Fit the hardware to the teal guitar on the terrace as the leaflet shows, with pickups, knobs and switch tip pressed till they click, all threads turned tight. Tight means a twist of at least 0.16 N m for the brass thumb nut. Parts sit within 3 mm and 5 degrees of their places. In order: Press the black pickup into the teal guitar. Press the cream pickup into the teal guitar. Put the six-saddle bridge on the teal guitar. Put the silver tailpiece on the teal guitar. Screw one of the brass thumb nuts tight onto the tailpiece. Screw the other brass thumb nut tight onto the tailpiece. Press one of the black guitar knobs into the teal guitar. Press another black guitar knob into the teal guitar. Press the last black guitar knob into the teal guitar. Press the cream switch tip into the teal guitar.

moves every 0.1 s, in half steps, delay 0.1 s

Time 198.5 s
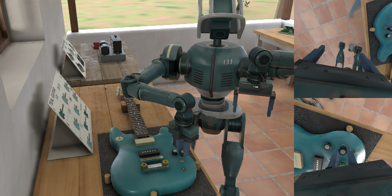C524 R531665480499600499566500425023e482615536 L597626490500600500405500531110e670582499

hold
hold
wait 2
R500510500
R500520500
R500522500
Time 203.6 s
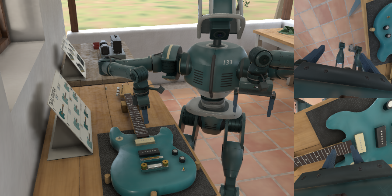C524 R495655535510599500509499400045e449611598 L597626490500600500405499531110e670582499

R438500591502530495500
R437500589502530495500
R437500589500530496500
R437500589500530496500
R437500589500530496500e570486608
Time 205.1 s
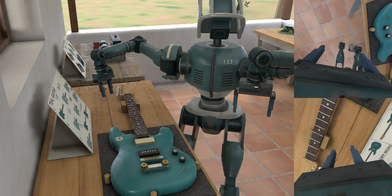C524 R444655606518597484433500426045e488603667 L597626490500600500405500531110e670582499

R422500579496530497500e494502497
R419500574496530497500e484506491
R415500569496530497500
R404500555496530497500
R397502533496530497500
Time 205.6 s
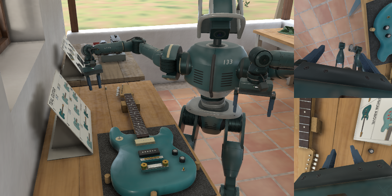C524 R424655626516595475415500447045e486604666 L597626490500600500405499531110e670582499

R395508496497530499500
R398514464497530499500e420514430
R408530441496530500500e427522428
R422546436496528500500
R448558451497524499500
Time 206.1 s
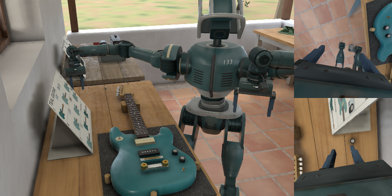C524 R399658625510594467404500471045e468606650 L597626490500600500405499531110e670582499

R473558471497518499500
R489548488498510501500
R497532495
R499518498
R500508500
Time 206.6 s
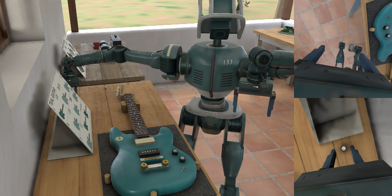C524 R391671619506593465401500484045e462610643 L597626490500600500405500531110e670582499

hold
hold
hold
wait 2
R501522497
R502540495
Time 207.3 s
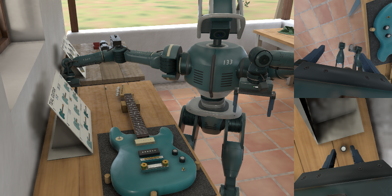C524 R391672619506593465401500484045e462610643 L597626490500600500405500531110e670582499

R500542496
R499532498
R500526500
R500520500
R500512500
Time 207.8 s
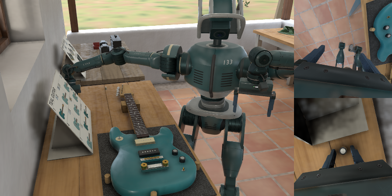C524 R392682618506593465401500484045e461612641 L597626490500600500405500531110e670582499

hold
hold
R498500501500500500460
R500500500500500500460
R500500500500500500460
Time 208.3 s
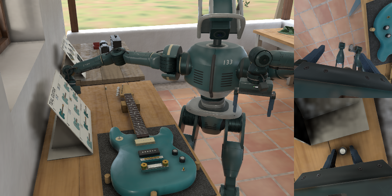C524 R391683618506593465401500484037e461612641 L597626490500600500405500531110e670582499

R500500500500500500467
hold
R500500500
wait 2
R501464502e509496513
R504430503e515488524
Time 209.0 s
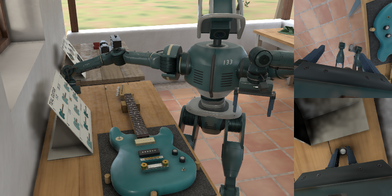C524 R391683618506593465401500484023e461612641 L597626490500600500405500531110e670582499

R514406513500494500500
R527404524500488500500
R548414542500484500500
R566434555500484500500
R585458551499486498500e571490571
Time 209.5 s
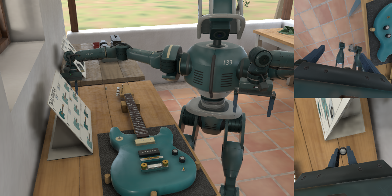C524 R397661623507593465403499478023e467607650 L597626490500600500405500531110e670582499

R599476535499486498500
R605490500499484498500
R603496467499484498500e569498547
R593500437499484498500e551502531
R586502423499484498500e533500518
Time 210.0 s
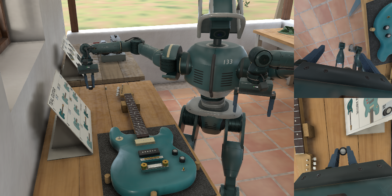C524 R421655627512593466406499465023e487604666 L597626490500600500405500531110e670581499

R579502416501484497500e519498510
R576500413499486498500e509498504
R572500411499486498500e496498497
R571500409499484498500e487498493
R569500405499484498500e478498489
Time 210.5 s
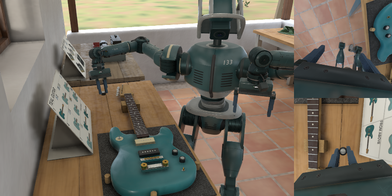C524 R441655606516593469412500453023e492604669 L597626490500600500405500531110e670582499

R567502406499486498500e467504482
R566500407499486498500
R566500407499484498500
R566500407499484498500
R563500406499486498500e437504452
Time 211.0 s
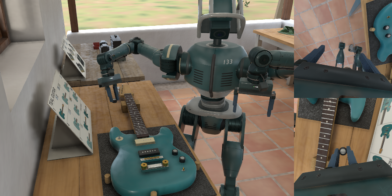C524 R458655582521593471419500441023e483603663 L597626490500600500405500531110e670581499

R561500407498486501500e433510441
R561500407498486501500e430508426
R563500406499486498500e428508414
R561500407499486498500
R561498407500484500500
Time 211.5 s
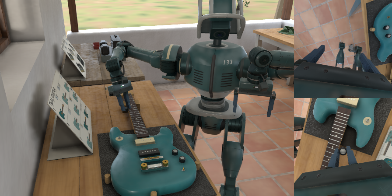C524 R475655557525593474427500431023e465605646 L597626490500600500405500531110e670582499

R561500407500484500500
R560498406497486499500
R560500406497486499500
R560500406500486500500
R560500406500486500500
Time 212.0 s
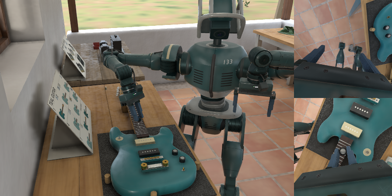C524 R492655529529593478438500421023e450610608 L597626490500600500405500531110e670581499

R558498407497486499500e500512375
R558498407497486499500e511508378
R558498407500486500500e519504380
R560500406500486500500e528504384
R560500406497486499500
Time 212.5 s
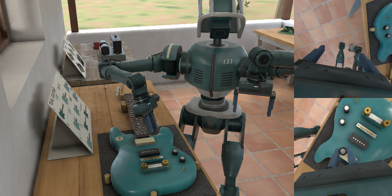C524 R506655507532593482448501415023e451612582 L597626490500600500405500531110e670581499

R560498406497486499500
R558500407497486499500
R557502405498486501500
R557508405500486500500
R556514410500486500500
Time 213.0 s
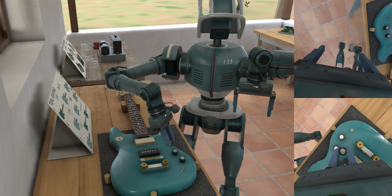C524 R522655482534593485460500409023e464613554 L597626490500600500405500531110e670581499

R541526430497488499500
R525536454497492499500
R509536479
R502528492
R498516496
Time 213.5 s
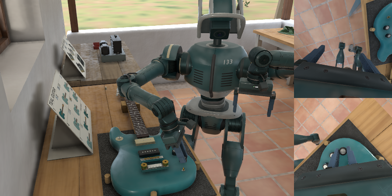C524 R532662467535593489468501405023e478616540 L597626490500600500405500531110e670582499

R498508501
R498504501
hold
hold
hold
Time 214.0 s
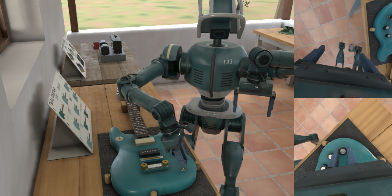C524 R531664467535593488468500405023e478617540 L597626490500600500405500531110e670582499

hold
R500510500
R502520499
R502522499
R502514499
R500512500
R500512500
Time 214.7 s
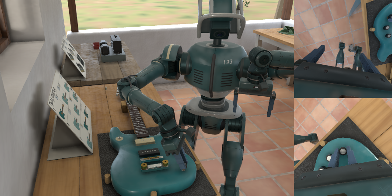C524 R532668467535593488468500405023e478619540 L597626490500600500405500531110e670582499

R500508500
hold
R500500500
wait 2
R502508499
R502518499
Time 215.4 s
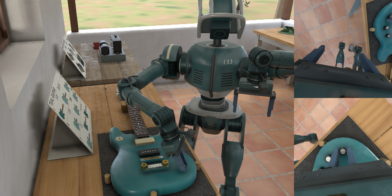C524 R532670467535593488468500405023e478620540 L597626490500600500405500531110e670582499

R502524499
R502526499
R504528498
hold
hold
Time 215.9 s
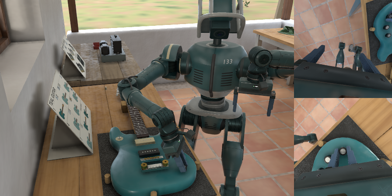C524 R532671467536593488468500405023e479620540 L597625490500600500405500531110e670581499

R502518499
R500510500
R500502500
R498496501
R498494501
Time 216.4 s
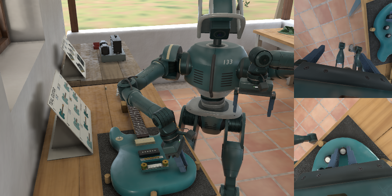C524 R532671467535593488468500405023e478620540 L597626490500600500405500531110e670582499

hold
hold
R498494501500500500512
hold
hold
hold
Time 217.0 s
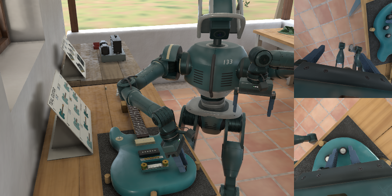C524 R532670467535593487468499405035e478620540 L597625490500600500405500531110e670581499

hold
hold
R498466501
R493434508501500502497
R473428533502500504500
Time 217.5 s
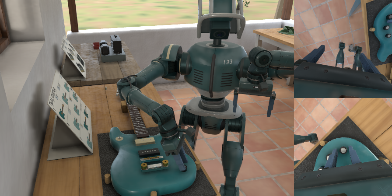C524 R531666467535593488468500405035e478619540 L597626490500600500405500531110e670582499

R451446561502500504500
R434466579503500505500
R429482587503500505500
R429492587503500505500
R427498588503500505500
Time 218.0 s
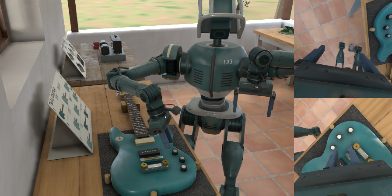C524 R515655486531594489467500406032e462612557 L597626490500600500405499531110e670582499

R428502589504500507500
R428502589504500507500
R428500589503500505500
R428502589503500505500e469486601
R427502588503500505500
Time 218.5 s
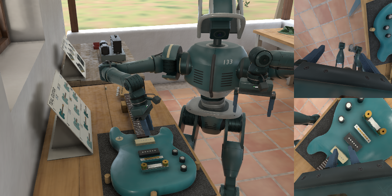C524 R498654507526596490467500406032e453612577 L597626490500600500405499531110e670582499

R429500587504500507500
R429500587504500507500
R429500587504500507500
R429500587503500505500
R431500586503500505500
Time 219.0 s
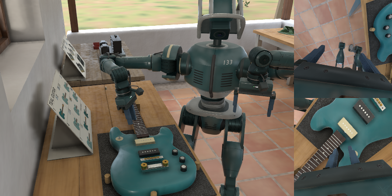C524 R480654530521598492466500406032e449609604 L597626490500600500405499531110e670582499

R438500577503500505500
R448500563503500505500
R468500538
hold
hold
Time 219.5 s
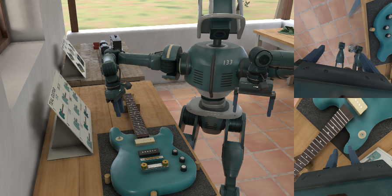C524 R467654546518598494466500406032e453608623 L597626490500600500405500531110e670582499

hold
hold
B499500499
B493501490
B482502473
B470504455
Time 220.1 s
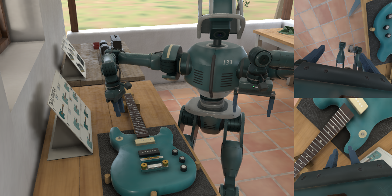C524 R467654547518598494466501406032e453608625 L597626490500600501405500532110e670582499

B461506442
B458507438
B460507441
B468506452
B479504468
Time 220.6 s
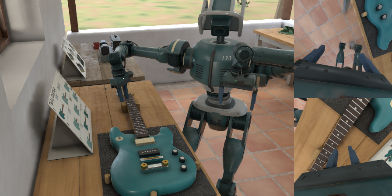C524 R470654588516598491448500415032e472608667 L586625507500600500413500550110e659582501

B492501486
hold
hold
hold
hold
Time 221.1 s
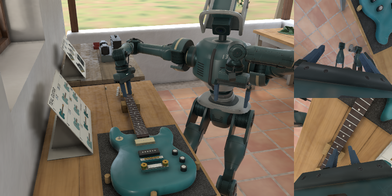C524 R472654599515598490443500418032e479608678 L583626511500600500416500555110e656582502

hold
R497500504500498500500
R485500531501488502500
R473502563502478504500
R461502587502468504500
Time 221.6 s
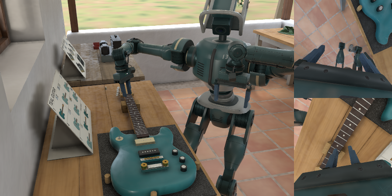C524 R470654603515598491448500415032e481608682 L584626511500600501416500555110e656582502

R455502597501464506500
R453500601501462506500
R453502601501462506500
R453502601501460506500e542500539
R453502601501460506500e539504533
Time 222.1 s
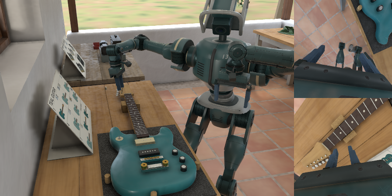C524 R460655626513599496475500403032e491606693 L584626511500600501416499555110e657582502

R453502601501462506500
R453502601501462506500
R453502601501462506500
R452502599500462509500
R452502599499460507500e521502514
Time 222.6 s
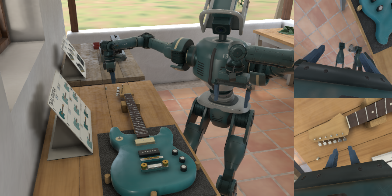C524 R448655653509600500509500400032e501605700 L584626511500600500416500555110e657581502

R452502599499460507500e517508511
R452508599499462507500
R453516598499462507500
R455534593498462505500
R460550581497462506500
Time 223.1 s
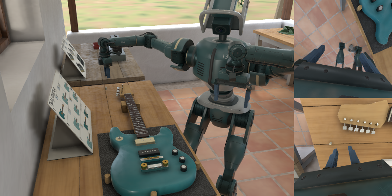C524 R435657682503600501546500411032e505606703 L584626511500600500416499555110e657582502

R471558552498468505500
R486558524498478505500e496518500
R494546506499488503500
R498532501
R499518498
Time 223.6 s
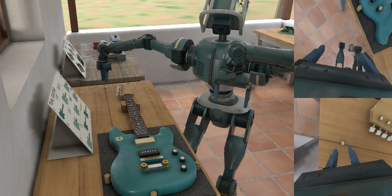C524 R430670692500600500563500422032e504608702 L584626511500600500416500555110e657581502

R499508498
hold
hold
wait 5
R501502497
hold
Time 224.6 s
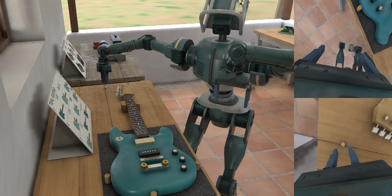C524 R430673692500600500563500422032e504609702 L584626511500600500416500555110e657581502

hold
hold
R500520500
R502538499
R502542499
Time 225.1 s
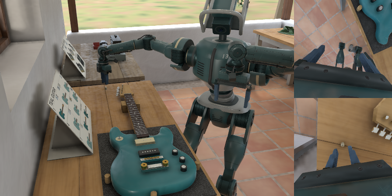C524 R430674691500600500563500422032e503609702 L584626511500600500416500555110e657581502

R502532499
R500524500
R500520500
hold
R500504500
